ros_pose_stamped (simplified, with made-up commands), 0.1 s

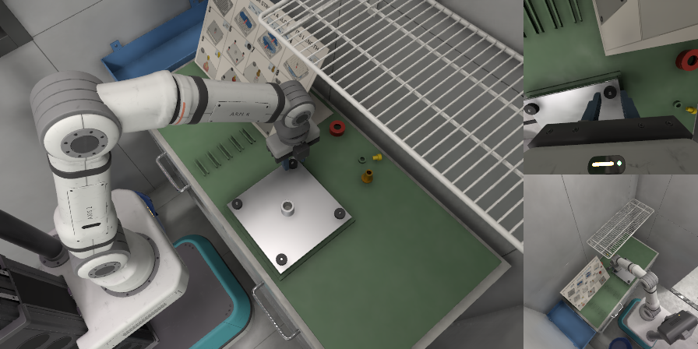R 531 -89 72, 1 0 -100, 99 -14 0, 35. Base. Camera 262 -434 868, 21 41 -89, 80 -60 -9
pose: {position: {x: 0.5314, y: -0.0893, z: 0.0723}, orientation: {x: -0.754, y: -0.657, z: -0.003, w: 0.000}}
gripper: {position: 0.0350}
base: {forward: 0.0000, left: 0.0000, turn_left: 0.000}

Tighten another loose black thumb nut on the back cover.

pose: {position: {x: 0.5317, y: -0.1073, z: 0.0821}, orientation: {x: -0.579, y: -0.815, z: -0.003, w: 0.001}}
